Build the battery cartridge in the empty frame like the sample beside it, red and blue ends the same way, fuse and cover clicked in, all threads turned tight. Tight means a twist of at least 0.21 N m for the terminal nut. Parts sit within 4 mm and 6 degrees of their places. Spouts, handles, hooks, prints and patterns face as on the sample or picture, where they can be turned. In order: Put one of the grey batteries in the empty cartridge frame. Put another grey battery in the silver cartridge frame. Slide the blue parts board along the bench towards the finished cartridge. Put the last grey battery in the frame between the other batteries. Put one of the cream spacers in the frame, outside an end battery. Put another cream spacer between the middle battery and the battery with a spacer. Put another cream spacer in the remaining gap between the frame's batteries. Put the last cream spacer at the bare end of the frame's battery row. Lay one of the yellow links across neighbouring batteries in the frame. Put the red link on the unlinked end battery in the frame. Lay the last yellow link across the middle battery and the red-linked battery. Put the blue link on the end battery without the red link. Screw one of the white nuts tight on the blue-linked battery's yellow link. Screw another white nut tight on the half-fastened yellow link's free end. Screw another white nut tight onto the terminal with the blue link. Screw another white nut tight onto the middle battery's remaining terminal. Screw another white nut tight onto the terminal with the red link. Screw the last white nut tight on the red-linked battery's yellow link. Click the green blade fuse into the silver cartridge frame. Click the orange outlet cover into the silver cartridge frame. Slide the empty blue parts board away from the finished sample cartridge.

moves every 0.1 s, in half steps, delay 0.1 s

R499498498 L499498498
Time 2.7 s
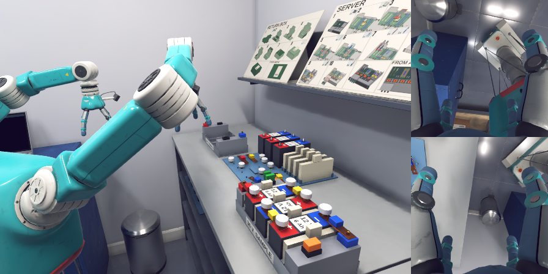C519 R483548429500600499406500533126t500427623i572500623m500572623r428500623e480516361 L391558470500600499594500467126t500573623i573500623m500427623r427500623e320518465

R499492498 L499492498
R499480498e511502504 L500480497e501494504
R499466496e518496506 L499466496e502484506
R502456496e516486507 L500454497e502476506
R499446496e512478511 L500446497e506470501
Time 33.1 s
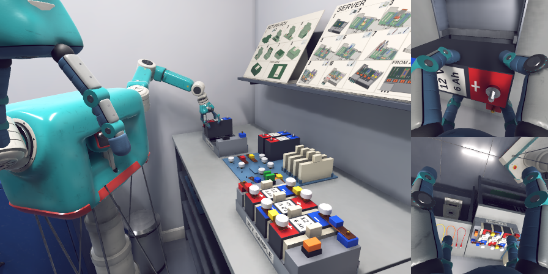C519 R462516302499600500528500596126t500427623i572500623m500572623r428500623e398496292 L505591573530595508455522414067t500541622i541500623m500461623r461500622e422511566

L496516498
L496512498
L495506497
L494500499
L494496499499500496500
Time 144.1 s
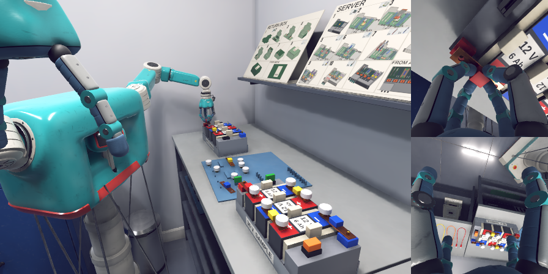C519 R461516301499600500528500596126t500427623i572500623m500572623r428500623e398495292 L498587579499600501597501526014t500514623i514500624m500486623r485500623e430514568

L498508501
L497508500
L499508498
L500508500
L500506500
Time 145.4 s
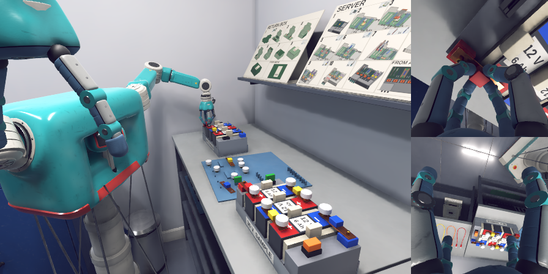C519 R461516301499600500528500596126t500427623i572500623m500572623r428500623e398495292 L498590580499600501597501526017t500516623i516500624m500485623r484500624e431514568

Lt500504500i506500499m500495500r495500500
Li506500499r495500500
hold
Lt500501500i502500500r496500500
Lt500501500m500499500
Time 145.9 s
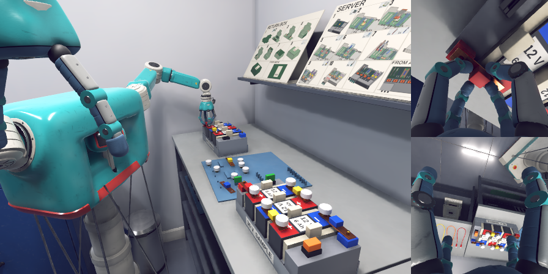C519 R461516301499600500528500596126t500427623i572500623m500572623r428500623e398495292 L498590580499600501597501526027t500520623i522500623m500480623r480500623e431514568

Li499500500
hold
L499490498r498500501
L499476498
L501466489500506500500r500500501
L507462471500518500500r502500500
L515470446500530500500
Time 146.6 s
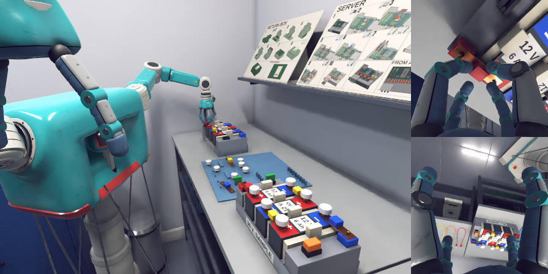C519 R461516301499600500528500596126t500427623i572500623m500572623r428500623e398495292 L498587579499600501597501524029t500521623i521500623m500479623r477500623e430514568

L522484423500542500500
L528496408498552501500
L528498402498556501500
L529498399498556501500
L527498400500556500500
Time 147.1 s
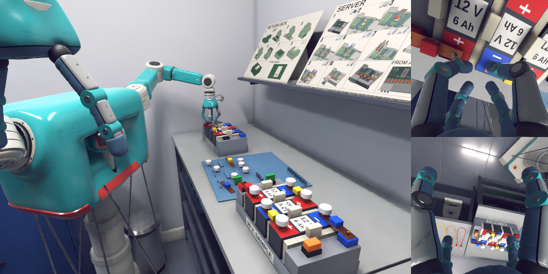C519 R461516301499600500528500596126t500427623i572500623m500572623r428500623e398495292 L504583558499600501599501484029t500521623i521500623m500479623r479500623e435513567

L528502402499556498500
L530508401497556500500
L528516402498554501500
L527522403500554500500
L527526403499554498500e576498469
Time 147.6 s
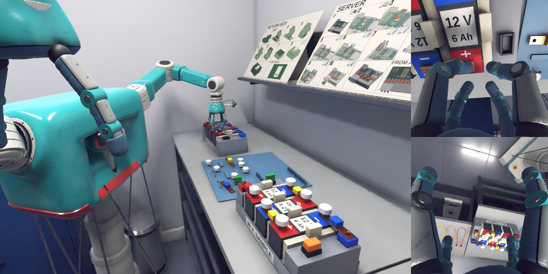C519 R461516301499600500528500596126t500427623i572500623m500572623r428500623e398495292 L511585532499600501578501437029t500521623i521500623m500479623r479500623e450513564

L525530405497554500500e579500464
L526534409500552500500e581502457
L523548414500548500500e579510454
L521550424499542498500e570518456
L516548438499536498500
